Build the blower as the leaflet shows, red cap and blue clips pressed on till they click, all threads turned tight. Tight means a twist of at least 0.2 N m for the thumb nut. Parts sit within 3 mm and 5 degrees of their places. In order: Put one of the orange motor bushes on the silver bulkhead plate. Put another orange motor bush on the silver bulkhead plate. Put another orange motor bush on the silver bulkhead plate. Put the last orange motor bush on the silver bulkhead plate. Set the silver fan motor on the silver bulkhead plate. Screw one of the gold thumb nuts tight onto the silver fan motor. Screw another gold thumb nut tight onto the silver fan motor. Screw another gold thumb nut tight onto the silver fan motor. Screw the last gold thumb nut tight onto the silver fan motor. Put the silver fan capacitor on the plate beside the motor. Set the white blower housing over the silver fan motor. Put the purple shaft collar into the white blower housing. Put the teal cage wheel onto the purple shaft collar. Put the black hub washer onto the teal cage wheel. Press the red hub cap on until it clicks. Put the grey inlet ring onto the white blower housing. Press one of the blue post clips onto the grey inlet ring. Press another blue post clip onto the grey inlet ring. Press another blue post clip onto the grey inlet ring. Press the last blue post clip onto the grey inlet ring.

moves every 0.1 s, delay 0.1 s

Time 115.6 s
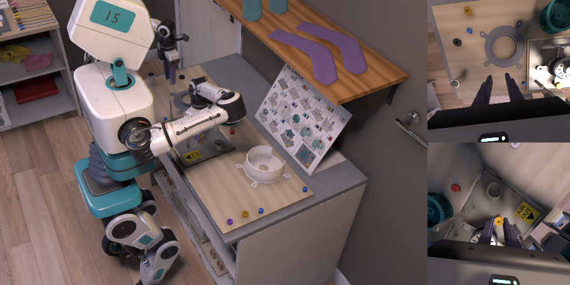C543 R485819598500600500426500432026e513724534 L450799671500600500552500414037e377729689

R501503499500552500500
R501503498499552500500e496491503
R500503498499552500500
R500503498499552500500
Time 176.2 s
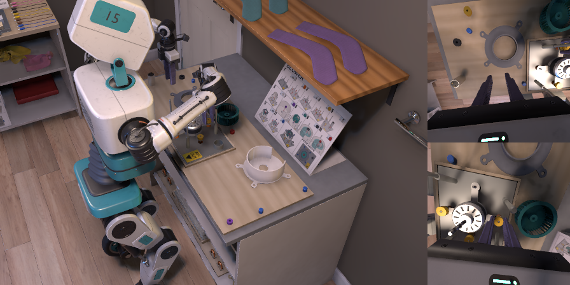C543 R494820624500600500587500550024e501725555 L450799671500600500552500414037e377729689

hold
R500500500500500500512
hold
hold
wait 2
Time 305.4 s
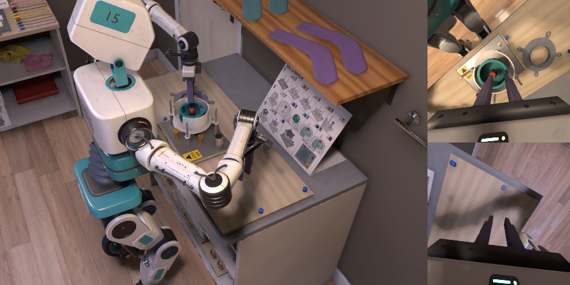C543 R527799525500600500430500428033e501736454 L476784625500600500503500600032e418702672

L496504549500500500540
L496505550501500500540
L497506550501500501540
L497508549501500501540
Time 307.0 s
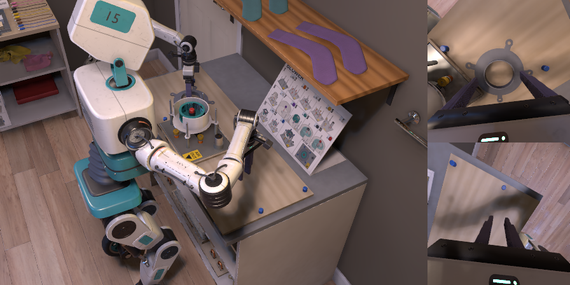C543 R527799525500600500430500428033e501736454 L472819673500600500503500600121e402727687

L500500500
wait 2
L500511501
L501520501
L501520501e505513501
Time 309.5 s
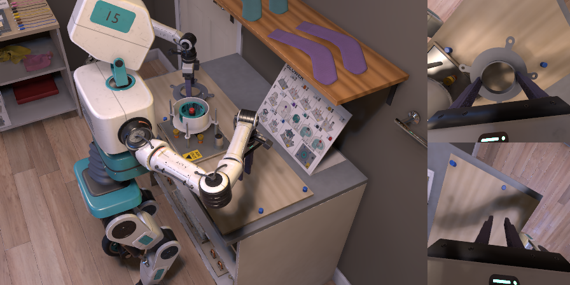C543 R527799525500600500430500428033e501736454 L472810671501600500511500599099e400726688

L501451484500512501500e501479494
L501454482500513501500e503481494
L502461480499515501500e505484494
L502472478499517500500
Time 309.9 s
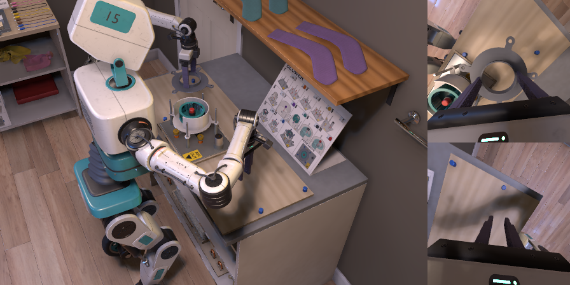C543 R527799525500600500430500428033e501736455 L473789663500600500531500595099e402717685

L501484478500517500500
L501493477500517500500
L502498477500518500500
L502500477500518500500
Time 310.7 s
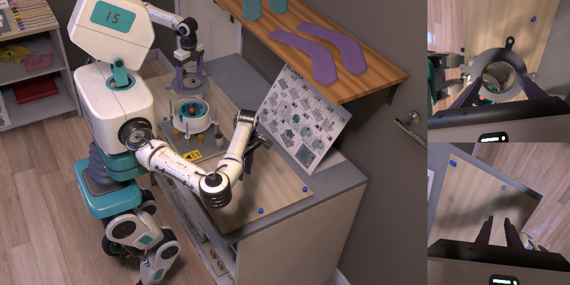C543 R527799525500600500430500428033e501736455 L474783643500600500575500566099e411714681

L501500476499518500500e512494493
L501500477499518500500e513496493
L502500478500517500500e514498493
L502500477500517500500
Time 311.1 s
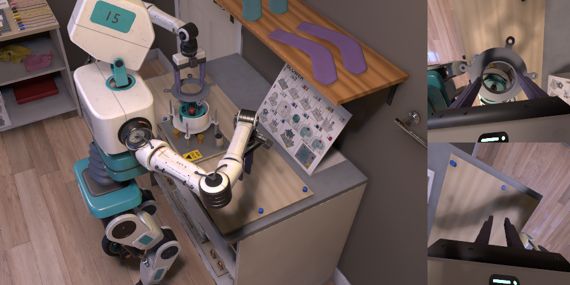C543 R527799525500600500430500428033e501736455 L475783633500600500590500543099e416712678

L501500477500518500500
L501500477500518500500
L501501477499517500500
L502502478499516500500
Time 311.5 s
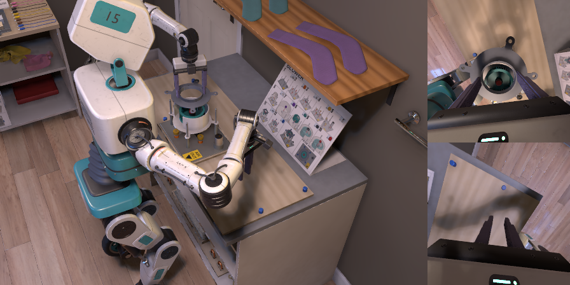C543 R527799525500600500430500428033e501736455 L476783624500600500598500521099e421712675

L502505482500514500500
L501508487500510500500
L500510493500505500500
L500508497500502500500
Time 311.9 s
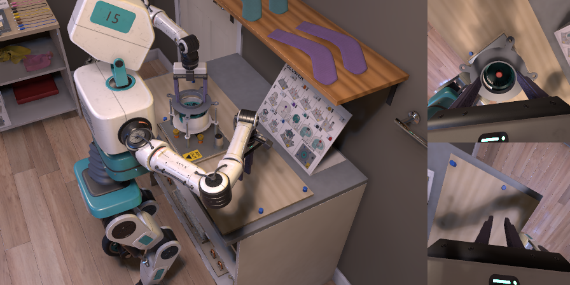C543 R527799525500600500430500428033e501736455 L476785616500600500600500500099e427713672

L500505499
hold
hold
hold
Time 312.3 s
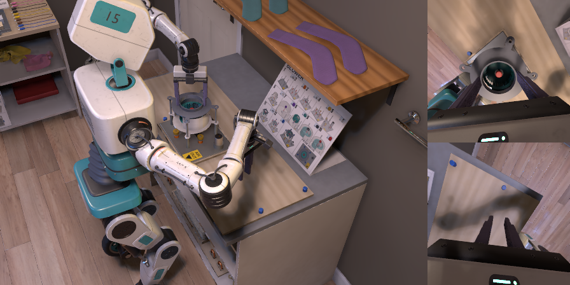C543 R527799525500600500430500428033e501736454 L476788615500600500600500498099e428714672

hold
L500501500
L501503499
L501504499500501500500
L500505500
L500505500
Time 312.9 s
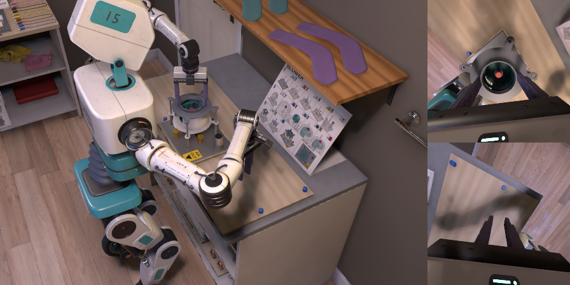C543 R527799525500600500430500428033e501736454 L477789615500600500600500497099e429715672

L500506500
L500506500
L499506500
L499504500
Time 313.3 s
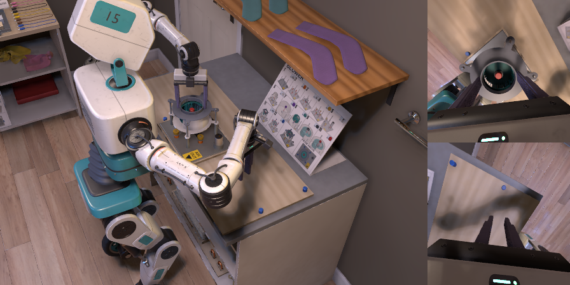C543 R527799525500600500430500428033e501736454 L477792615500600500600500497099e429716672

L500502500
hold
hold
L500501500500500500512
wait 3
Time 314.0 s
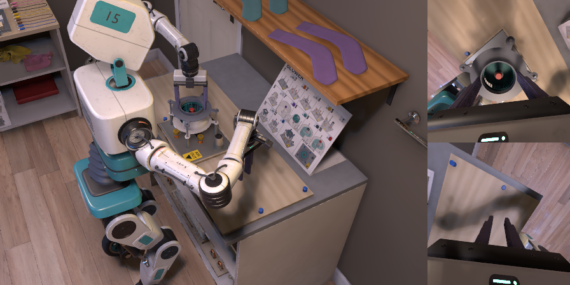C543 R527799525500600500430500428033e501736454 L476793615500600500600500497101e429716673

L500500500
hold
L500497500e499496499
L500490500e497492498
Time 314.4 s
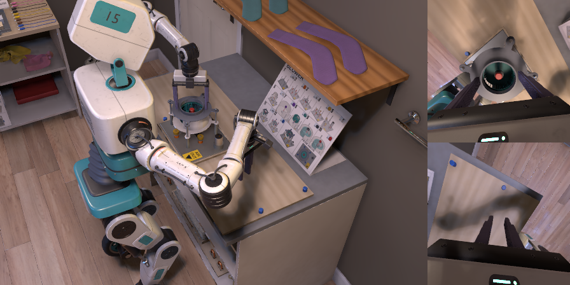C543 R527799525500600500430500428033e501736454 L476792615500600500600500497111e429716673

L500483500
L500478500
L500480500
L500489500
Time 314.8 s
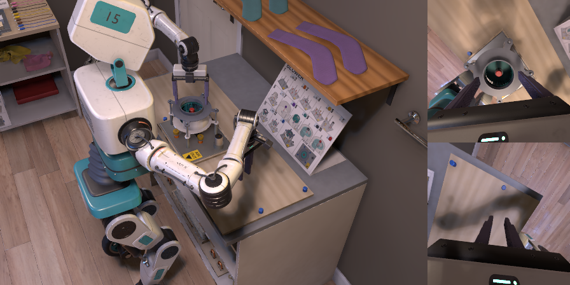C543 R527799525500600500430500428033e501736454 L476784615500600500600500497111e427712672

hold
hold
L496493503500498500460
L490487507500495500460
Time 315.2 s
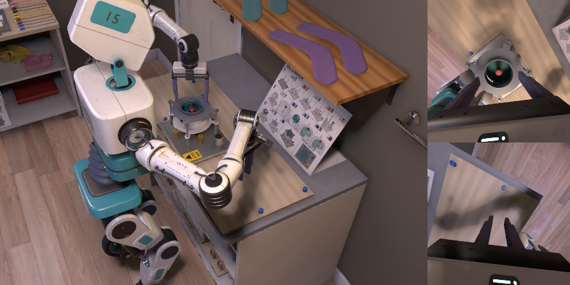C543 R527799525500600500430500428033e501736454 L476782615500600500600500498111e426711672

L478491515500490500460
L467500523500485500460
L461507527500483500460e457504522
L460509528500482500460
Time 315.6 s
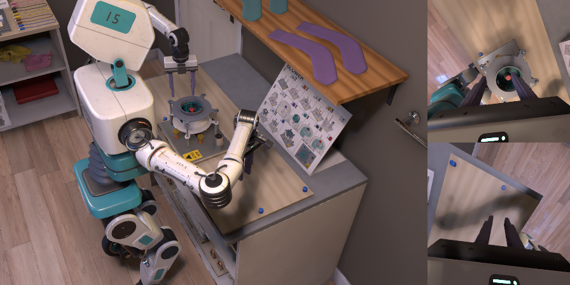C543 R527799525500600500430500428033e501736454 L463781624501600500598499518071e412712680

L459509528500481501460
L460513528500482501469
L471527521500487501500
L483542512501493501500
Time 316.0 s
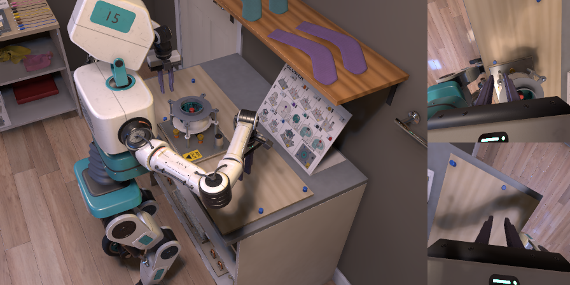C543 R527799525500600500430500428033e501736454 L447788635501600499591499542028e392720687

L492550506501496501500e497519505
L495551504e501517504
L496546503500498500500e502517504
L497539502e505515502
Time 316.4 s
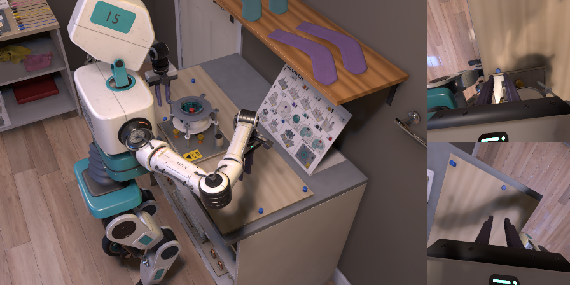C543 R527799525500600500430500428033e501736454 L444810637500600500589500546028e392729689

L498528501
L499518500
L500510500
hold
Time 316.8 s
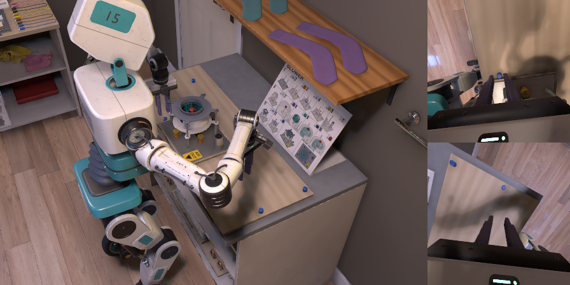C543 R527799525500600500430500428033e501736454 L443819637500600500588500547028e393732690

hold
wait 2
L500511501
L501521501
L500521501
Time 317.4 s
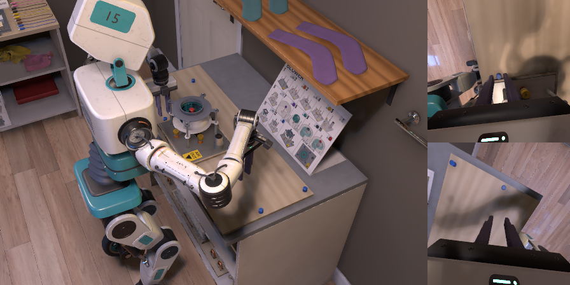C543 R527799525500600500430500428033e501736454 L444823638500600500588500547028e394734690

L500514500
L500508500
hold
hold
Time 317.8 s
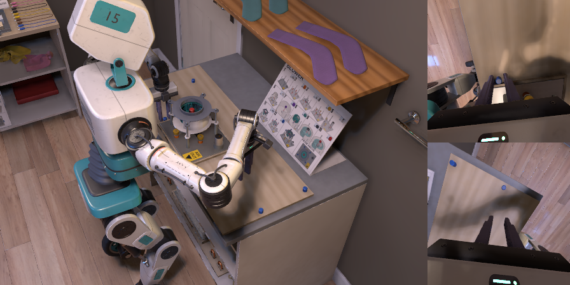C543 R527799525500600500430500428033e501736454 L444828638500600500588500547028e395736690

hold
hold
L500500500500500500472
hold
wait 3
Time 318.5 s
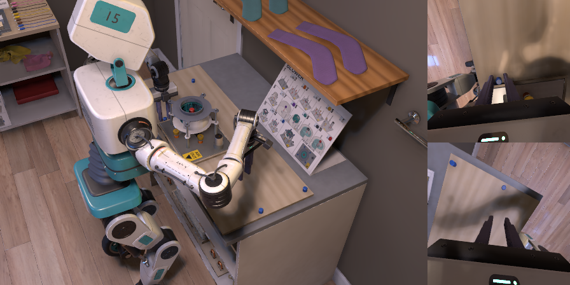C543 R527799525500600500430500428033e501736454 L444828638500600500588500547017e395736690

hold
L500495500
L500487500
L500477499
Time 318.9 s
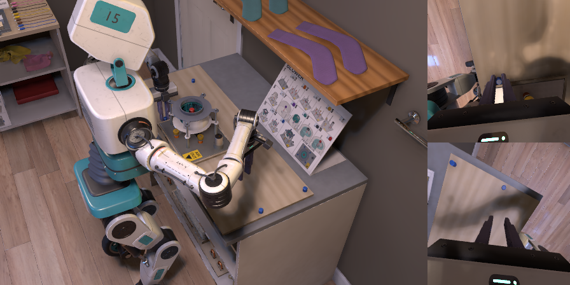C543 R527799525500600500430500428033e501736454 L444826638500600500588500547017e394735690

L501466499e494484498
L501458498e494480497
L502453498e495479496
L502451497
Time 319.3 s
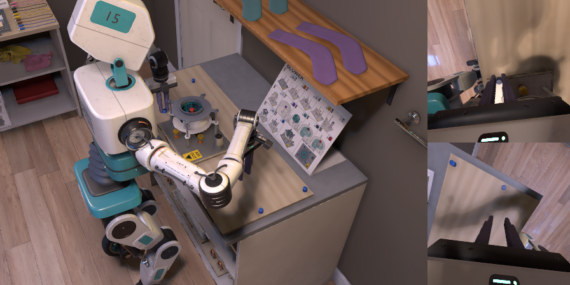C543 R527799525500600500430500428033e501736454 L444811637501600500588499547017e391728689

L503451497
L505453494
L508457490
L513470484
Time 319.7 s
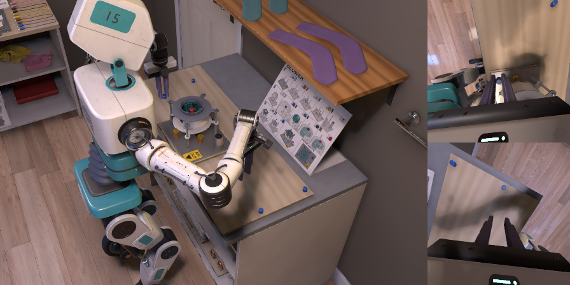C543 R527799525500600500430500428033e501736455 L446790635501600500588499547017e392719687

L517491480e529482490
L515506483
L508511490
L503509497
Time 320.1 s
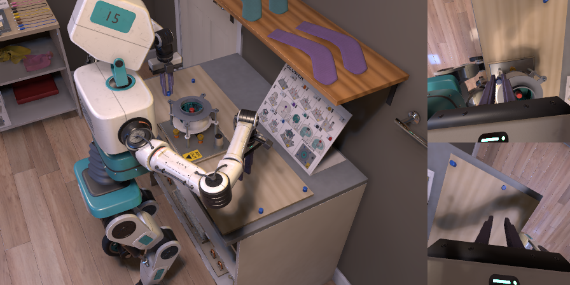C543 R527799525500600500430500428033e501736455 L452786628499600501588500547017e402714684

L501505499
L500502500
hold
hold
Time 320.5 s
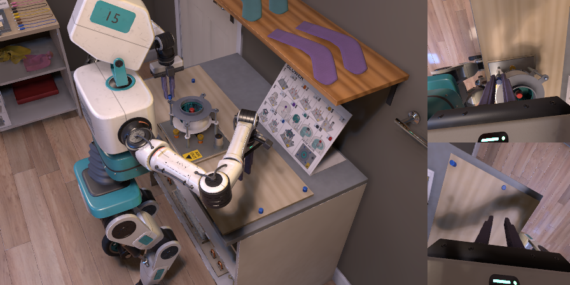C543 R527799525500600500430500428033e501736454 L452788628500600500588500547017e402715684

hold
L500501500
L500503500
L500505500
L500505500
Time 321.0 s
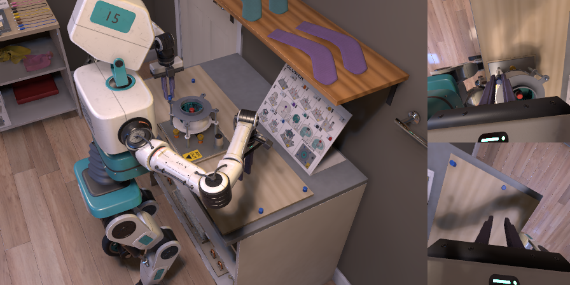C543 R527799525500600500430500428033e501736454 L452790628500600500588500547017e403716684

L500505500
L500506500
L500505500
L500503500
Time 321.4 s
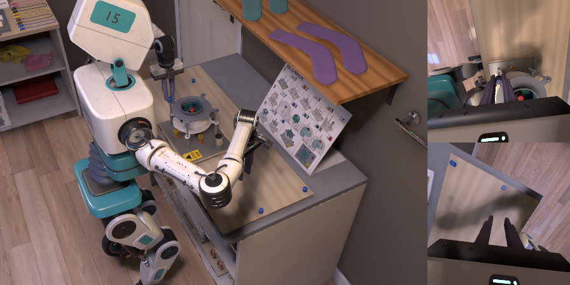C543 R527799525500600500430500428033e501736454 L452792628500600500588500547017e403717684

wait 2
L500503500
L500506500
L500508500
L500510500
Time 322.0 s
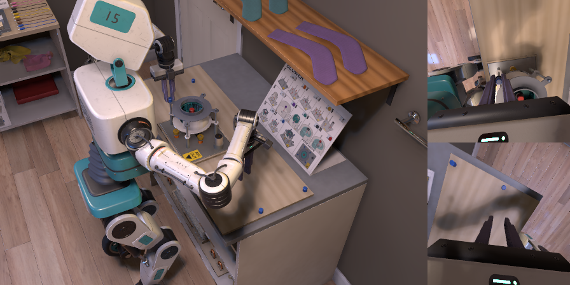C543 R527799525500600500430500428033e501736454 L452792628500600500588500547017e403717684

hold
hold
L500505500
L500501500
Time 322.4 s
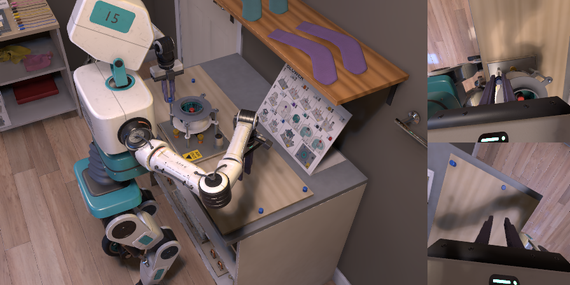C543 R527799525500600500430500428033e501736454 L452793628501600500588500547017e403717684

L500498500
L500496500
hold
hold
L500500500
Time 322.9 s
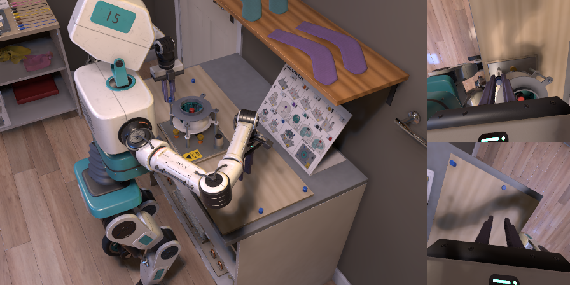C543 R527799525500600500430500428033e501736454 L452793628500600500589500547017e403717684

hold
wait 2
L500500500500500500521
hold
hold
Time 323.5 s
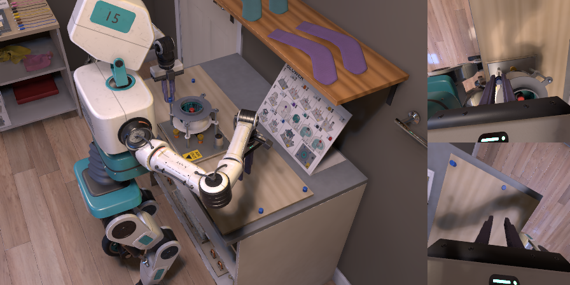C543 R527799525500600500430500428033e501736454 L452793628500600500589500547017e403717684

hold
hold
hold
L500495500
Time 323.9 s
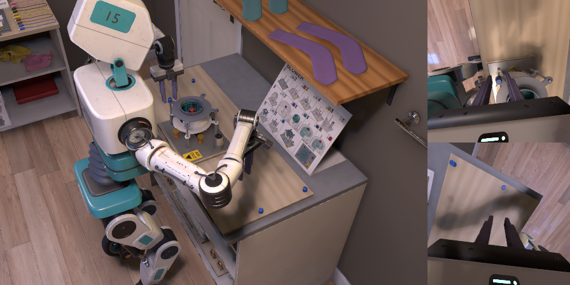C543 R527799525500600500430500428033e501736454 L452793628500600500589500547038e403717684

L500484501
L502477508
L506478524
L510487538
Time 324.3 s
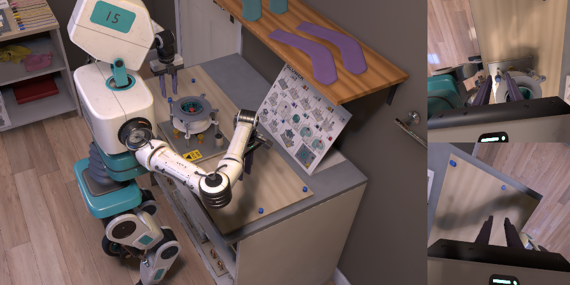C543 R527799525500600500430500428033e501736454 L453784633500600500589500547038e399716685

L512502546
L513515550
L513521550e487514505
L513523549
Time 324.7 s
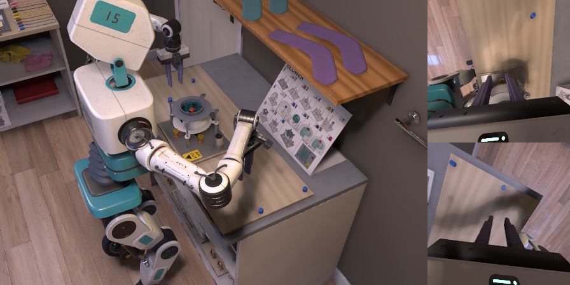C543 R527799525500600500430500428033e501736454 L459789654500600499588501547038e392723688

L513523549
L513524550
L513524549
L514523549
